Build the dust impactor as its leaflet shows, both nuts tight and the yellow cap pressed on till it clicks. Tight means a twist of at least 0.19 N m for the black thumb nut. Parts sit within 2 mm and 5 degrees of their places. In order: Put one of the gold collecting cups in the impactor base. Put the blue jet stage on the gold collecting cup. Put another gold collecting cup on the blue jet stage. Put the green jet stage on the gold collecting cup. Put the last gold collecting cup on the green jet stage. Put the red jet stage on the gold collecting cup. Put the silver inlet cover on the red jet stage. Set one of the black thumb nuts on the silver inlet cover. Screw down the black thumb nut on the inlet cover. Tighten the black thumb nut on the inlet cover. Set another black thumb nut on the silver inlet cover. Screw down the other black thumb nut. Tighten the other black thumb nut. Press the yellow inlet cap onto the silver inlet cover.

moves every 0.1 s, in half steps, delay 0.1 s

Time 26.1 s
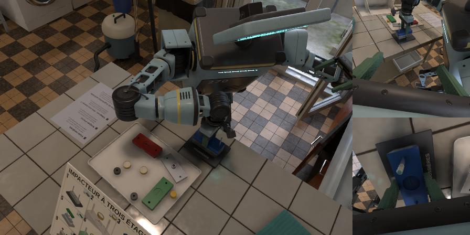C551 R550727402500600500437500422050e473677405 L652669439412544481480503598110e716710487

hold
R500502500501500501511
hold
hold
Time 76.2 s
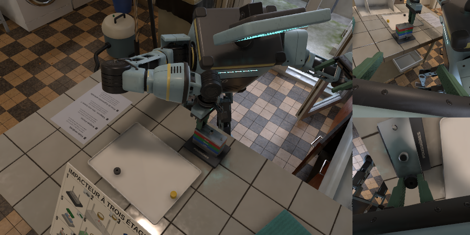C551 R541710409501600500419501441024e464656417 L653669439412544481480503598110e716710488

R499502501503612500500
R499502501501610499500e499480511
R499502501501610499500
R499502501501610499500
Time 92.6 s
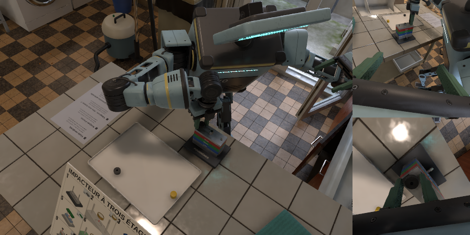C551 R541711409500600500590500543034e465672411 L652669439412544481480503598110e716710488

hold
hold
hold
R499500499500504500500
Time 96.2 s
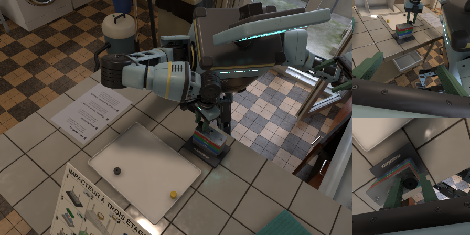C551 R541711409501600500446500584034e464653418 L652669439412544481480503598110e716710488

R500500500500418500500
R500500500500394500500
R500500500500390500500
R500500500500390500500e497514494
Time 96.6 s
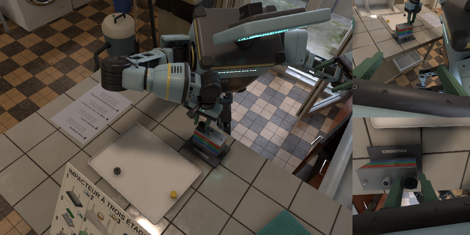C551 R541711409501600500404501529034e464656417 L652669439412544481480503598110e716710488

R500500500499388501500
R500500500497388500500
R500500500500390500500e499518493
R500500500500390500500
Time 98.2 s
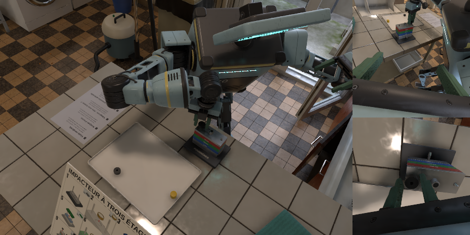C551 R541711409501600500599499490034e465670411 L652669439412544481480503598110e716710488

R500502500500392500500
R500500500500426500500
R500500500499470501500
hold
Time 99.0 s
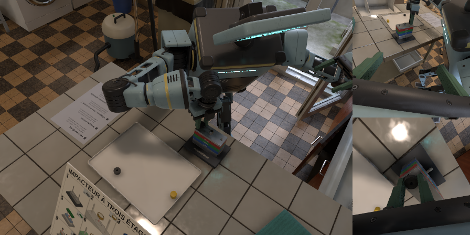C551 R541711409501600500590499543025e465673411 L653669439412544481480503598110e716710488

R499500499500504500500
R499500499501538501500
R499500499501582501500e498484504
R499500499500606500500
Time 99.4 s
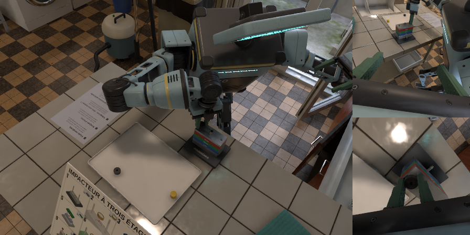C551 R541711409501600500599499515025e465671411 L653669439412544481480503598110e716710488

R499500499500612500500
R499500499500612500500e497484506
R499500499500612500500
R497500500501612499500e494478511
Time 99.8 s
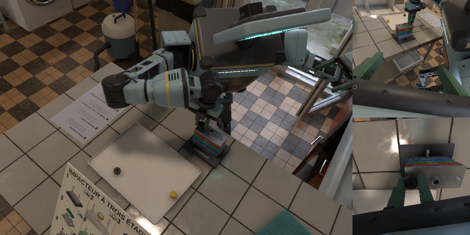C551 R541711409500600500578500437025e465668412 L653669439412544481480503598110e716710488

R497500500501614499500
R497500500500612500500
R497500500500612500500
R497500500500612500500e498482507
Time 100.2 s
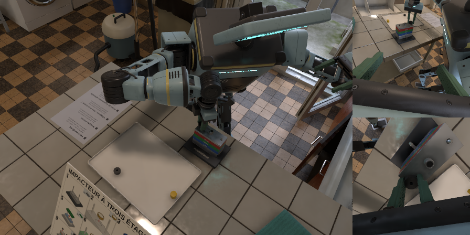C551 R541711409501600500506500400025e464665413 L653669439412544481480503598110e716710488

R497500500500614500500
R497500500501612499500e498480510
R497500500503612500500
R499500501503612500500
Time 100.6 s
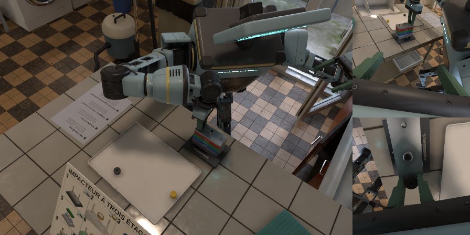C551 R541711409501600500430501429025e464661415 L653669439412544481480503598110e716710488

R499500501501612501500e498480507
R499500501501612499500
R499500501501614499500
R499500501501612499500e501480510
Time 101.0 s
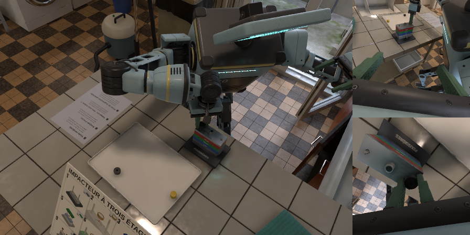C551 R541711409501600500400501504025e464658416 L653669439412544481480503598110e716710488

R499500501501612499500
R499500501501612499500
R499500501501610499500e498482510
R499500501501576499500
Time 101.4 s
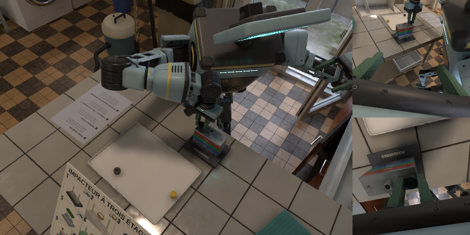C551 R541711409501600500436501577025e464653418 L653669439412544481480503598110e716710488

R499500501500530500500
hold
hold
R499500501500500500510
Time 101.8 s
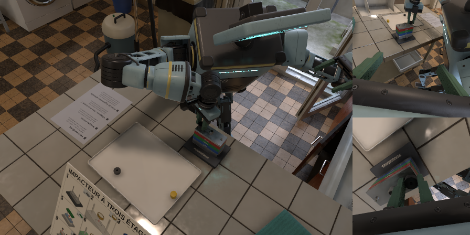C551 R541711409501600500447501585025e464652418 L653669439412544481480503598110e716710488

R499500501500500500509
hold
hold
R501500499500482500500
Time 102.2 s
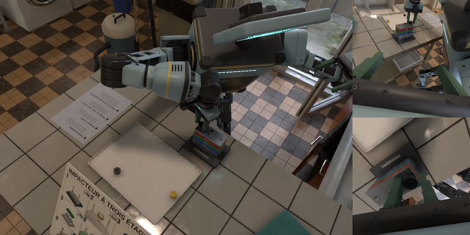C551 R540711409501600500447500585034e464653419 L652669439412544481480503598110e716710488

R501500499500440500500
R500500500500404500500e499516493
R500500500500390500500
R500500500500390500500
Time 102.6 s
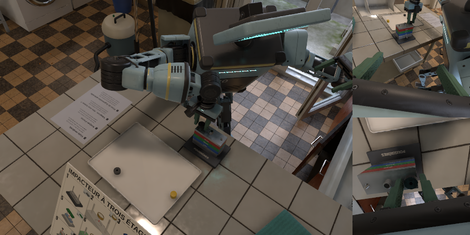C551 R541711409501600500408501539034e464656417 L652669439412544481480503598110e716710488

R500502500499390501500e499516493
R500500500499388501500
R500500500500388500500e500514494
R500500500500388500500
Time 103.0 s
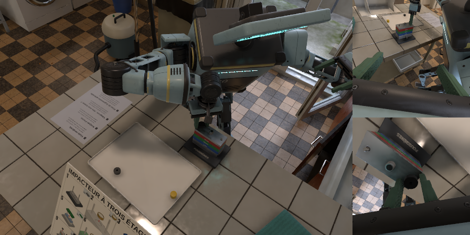C551 R541711409500600500409501458034e464659415 L652669439412544481480503598110e716710488

R500500500499390499500
R500500500500390500500e500512494
R500500500499390501500
R500500500499390501500
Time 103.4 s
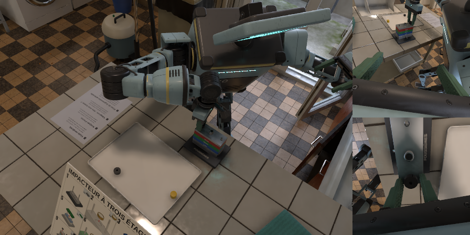C551 R541711409501600500469500405034e464662414 L652668439412544481480503598110e716710488

R500502500500388500500
R500500500500388500500e499514496
R500500500500390500500
R500500500500390500500
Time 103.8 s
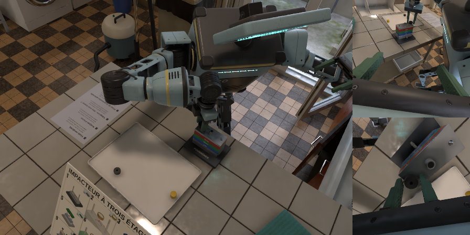C551 R541711409501600500550500413034e464666413 L652669439412544481480503598110e716710488

R500502500500390500500e502512496
R500500500499388501500
R500500500497388500500
R500500500500406500500
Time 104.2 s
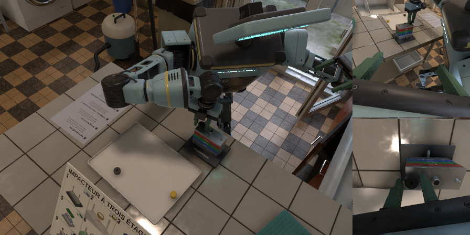C551 R541711409501600500598499479034e465670411 L653669439412544481480503598110e716710488

R499500499500450500500
R500500500500486500500
hold
R500500500500500500482
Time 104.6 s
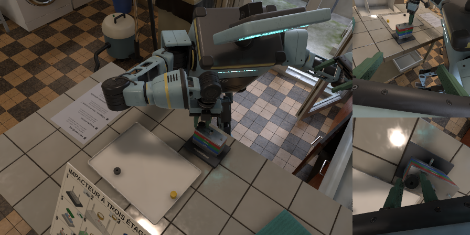C551 R541711409501600500600499501034e465671411 L652669439412544481480503598110e716710488

hold
hold
hold
R499500501500518500500
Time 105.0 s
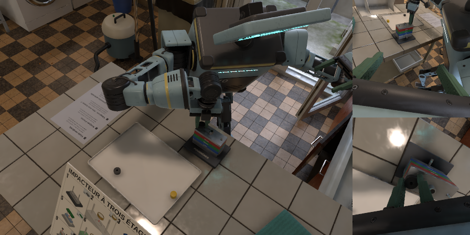C551 R541711409501600500600499501025e465671411 L653669439412544481480503598110e716710488

R499500501500560500500e497486506
R499500501501596501500
R497500500501610501500
R497500500501612499500e497482508
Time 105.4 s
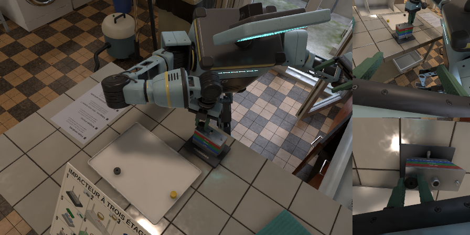C551 R541711409501600500583499444025e464669412 L653669439412544481480503598110e716710488

R499500501501610499500
R499500501501612499500
R499500501500612500500e498480507
R499500501501612501500
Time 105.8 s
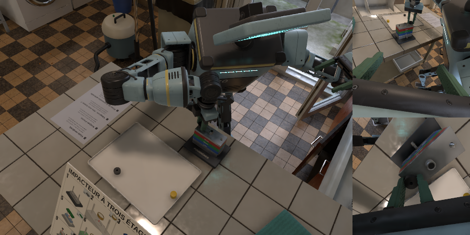C551 R541711409501600500514500401025e464665413 L652669439412544481480503598110e716710488

R499500501503610500500
R499500501501612499500e497484508
R500500500500612500500
R500500500501612501500
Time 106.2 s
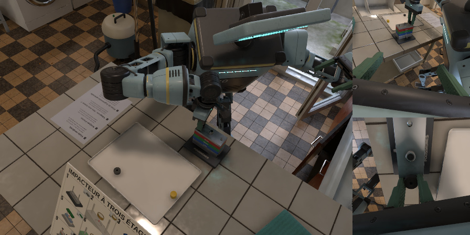C551 R541711409501600500437500422024e464662415 L652669439412544481480503598110e716710488

R500500500501612499500e500480508
R500500500501614499500
R499500501500614500500
R499500499500614500500e500482508
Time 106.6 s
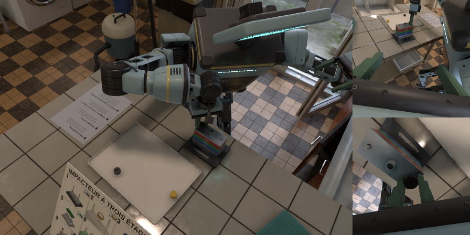C551 R541711409500600500400500494025e464658416 L653669439412544481480503598110e716710488

R499500499501614499500
R499500499501614499500
R499500499501612499500e501480510
R499500501501596499500
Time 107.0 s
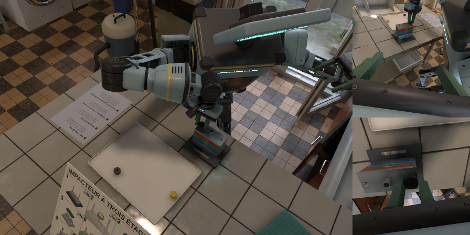C551 R541711409500600500428500569026e464654418 L653669439412544481480503598110e716710488

R499500501500554500500
hold
R499500501500502500500
hold
R499500501500502500513
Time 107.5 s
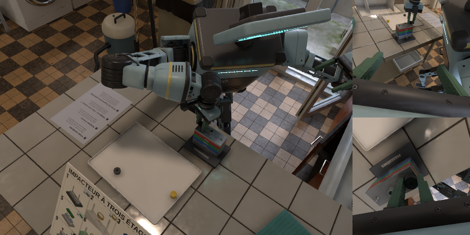C551 R541711409500600500446500584024e464653418 L653669439412544481480503598110e716710488

hold
hold
hold
R499490499500494500500
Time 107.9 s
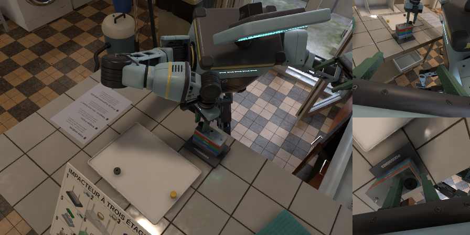C551 R541711409500600500447500585037e464653418 L652669439412544481480503598110e716710488

R494464497500482500500
R481454491500464500500e483512508
R453470478500444500503e462536515
R427496467500430500500e449548527
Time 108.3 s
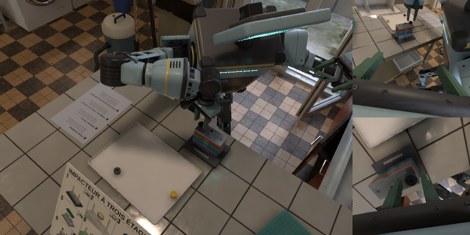C551 R538704408501600500431500573039e460656420 L653669439412544481480503598110e716710488

R414510459500424500500e440550538
R410520457499422501500e445544544
R411526459499424501500e451538547
R411530459499426501500
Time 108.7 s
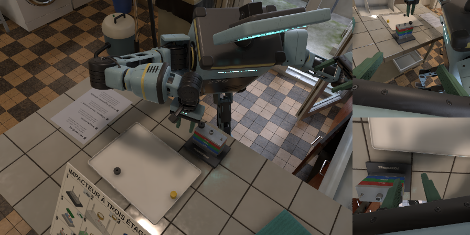C551 R519707399501600500403500525040e447666430 L652669439412544481480503598110e716710488

R411532459499426501500
R410534457499424501500
R410534457499420501500
R411532459499420501500
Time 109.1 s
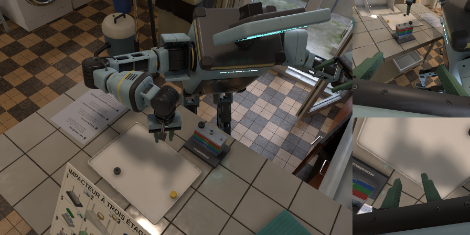C551 R500714390501600500405501469040e440674438 L652669439412544481480503598110e716710488

R410532457499420501500
R412534456499422501500
R412534456499422501500
R413532457499422501500
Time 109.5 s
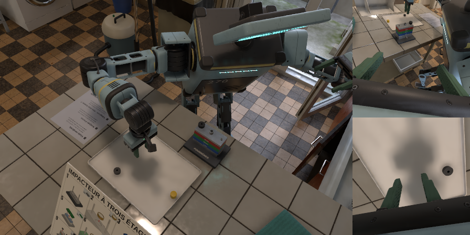C551 R480722381500600500438500422040e437679444 L652669439412544481480503598110e716710488

R418530461499428501500
R432524467499440501500
R453516478499458501500
R474510486499474501500
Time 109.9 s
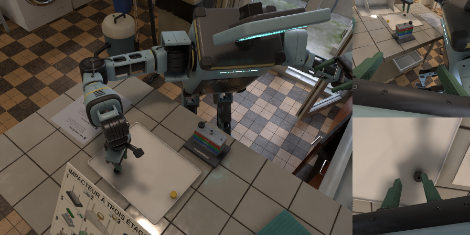C551 R464728373500600500482500402040e436681444 L652669439412544481480503598110e716710488

R490504492500488500500
hold
hold
hold
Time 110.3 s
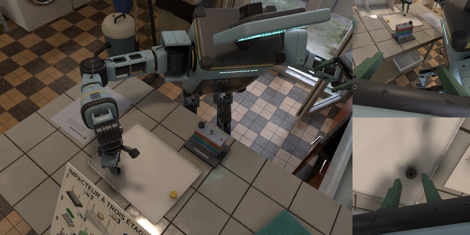C551 R462728372500600500490500400040e437681444 L652669439412544481480503598110e716710488

R500520500
R500538500
R500540500
R500532500
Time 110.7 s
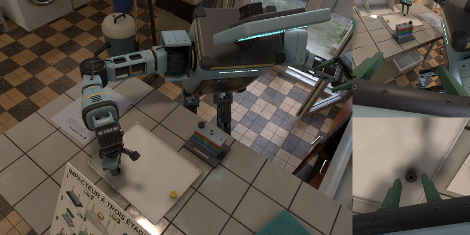C551 R462734372500600500490500401040e436682444 L652669439412544481480503598110e716710488

R500522500
R501514501
R501506499
R500502500499500501478
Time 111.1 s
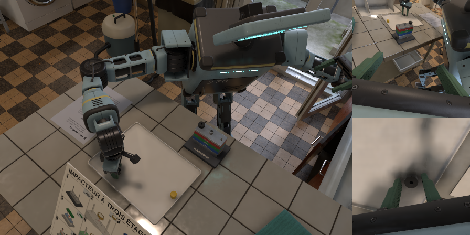C551 R462738372500600500490500401040e436683444 L652669439412544481480503598110e716710488

hold
R500500500
hold
R500496500
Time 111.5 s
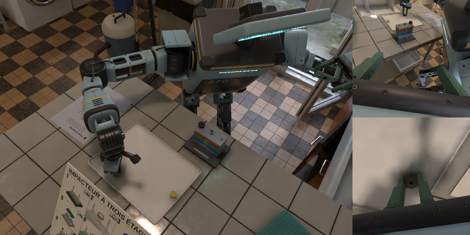C551 R462738372499600500490500401025e436683444 L652669439412544481480503598110e716710488

R500476500500500500492e499490499
R503454500500496500500e499486499
R520438504500474500500e502486496
R539434510500450500500e506486495
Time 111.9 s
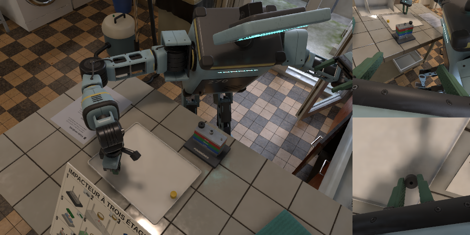C551 R463729372500600499498499400024e437680444 L652669439412544481480503598110e716710488

R563444516500438500500e508484488
R583460520501434501500e511484479
R592468522501434501500
R595470522501436499500
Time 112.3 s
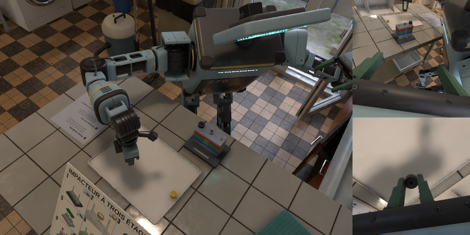C551 R480719376499600499545500411024e439677440 L652669439412544481480503598110e716710488

R595470522501434499500
R595470522500434500500
R592470522500436500500e529474460
R592470522501436501500e535472455
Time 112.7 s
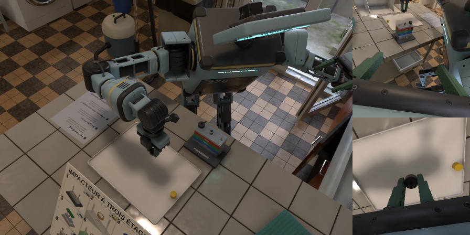C551 R500713381500600499582500443024e444673432 L652669439412544481480503598110e716710488

R594468523500434500500e539472454
R595470522501434499500e543474453
R594468520500434500500e552472450
R592470522501436501500e558470451
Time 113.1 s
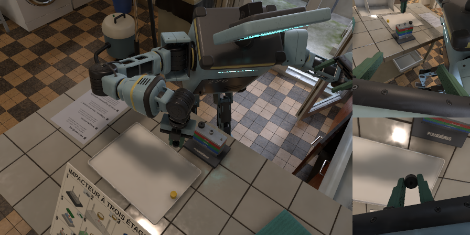C551 R521706385500600499599500489024e454667421 L652669439412544481480503598110e716710488

R594470523500436500500e562472452
R595476522500434500500e566474454
R597484520500434500500e572480454
R597490520501436499500e574484457
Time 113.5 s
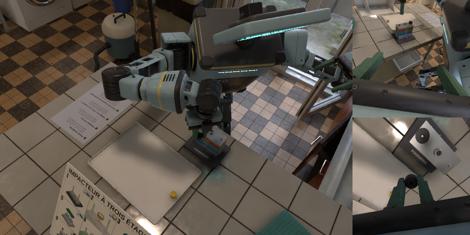C551 R541700390499600499593501538024e469661411 L652669439412544481480503598110e716710488

R588498520501442499500
R573502518500450500500
R550504511500466500500
R529502506500480500500
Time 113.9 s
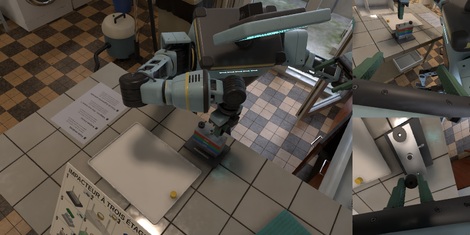C551 R557700394499600500573500569024e483660404 L653669439412544481480503598110e716710488

R513500502
R503500500499498499500
hold
hold
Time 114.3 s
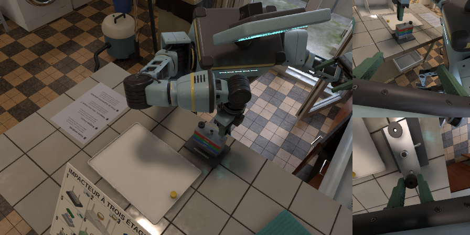C551 R559701394500600499570500572024e484660404 L652669439412544481480503598110e716710488

R500516500
R500532500
R500534500
R500524500
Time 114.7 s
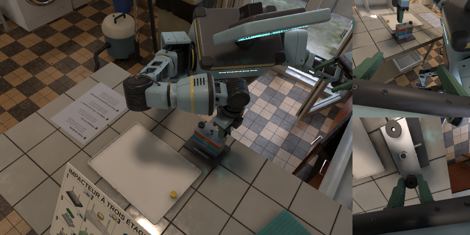C551 R559706394500600499570500571024e483662403 L652669439412544481480503598110e716710488

R500518500e497504500
R500516500e499498501
R499514499e500502500
R499512499
